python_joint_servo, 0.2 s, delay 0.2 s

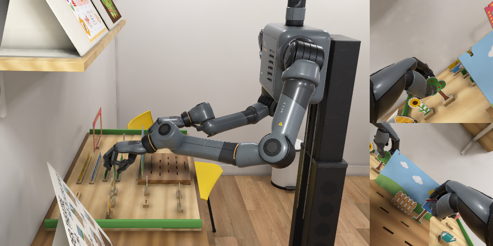R joints -11 15 -35 105 -47 -35 59, 526 -93 101, 51 3 -86, 86 7 51, 0, tips 21 57 114, 25 69 125, 6 65 129, -12 33 67. L joints 13 29 -34 91 -15 -38 55, 649 170 103, 41 -3 -91, -91 6 -41, 19, tips 17 -36 123, 26 -72 124, 6 -71 125, -12 -33 68. Torso joints 811. Base. Camera 486 1488 704, -4 -95 -31, -100 4 3
right.servo_j([-0.192, 0.268, -0.619, 1.833, -0.825, -0.617, 1.038])
right.gripper.move(0.000)
right.move_thumb(0.021, 0.057, 0.114)
right.move_index(0.025, 0.069, 0.125)
right.move_middle(0.006, 0.065, 0.129)
right.move_ring(-0.012, 0.033, 0.067)
left.servo_j([0.222, 0.502, -0.601, 1.593, -0.269, -0.656, 0.967])
left.gripper.move(0.019)
left.move_thumb(0.017, -0.036, 0.123)
left.move_index(0.026, -0.072, 0.124)
left.move_middle(0.006, -0.071, 0.125)
left.move_ring(-0.012, -0.033, 0.068)
torso.move(0.811)
base.move(0.000, 0.000, 0.000)

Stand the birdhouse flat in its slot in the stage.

right.servo_j([-0.192, 0.269, -0.620, 1.833, -0.823, -0.618, 1.037])
right.gripper.move(0.026)
right.move_thumb(0.017, 0.033, 0.123)
right.move_index(0.026, 0.075, 0.124)
right.move_middle(0.006, 0.073, 0.128)
right.move_ring(-0.012, 0.033, 0.068)
